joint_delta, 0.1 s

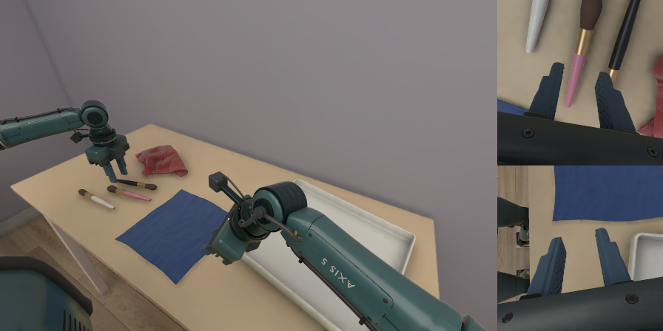R joints 96 53 -88 123 -67 59 -33, 365 -60 150, -3 62 -78, 99 13 6, 32. L joints 89 72 -85 100 91 -94 -48, 438 388 86, -1 -1 -100, 97 23 -1, 34. Torso joints 276. Base. Camera 148 -271 548, 70 42 -58, 52 -85 1

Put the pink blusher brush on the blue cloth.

R501522478534468435601500 L515500479499502507501500 T501 B500500500
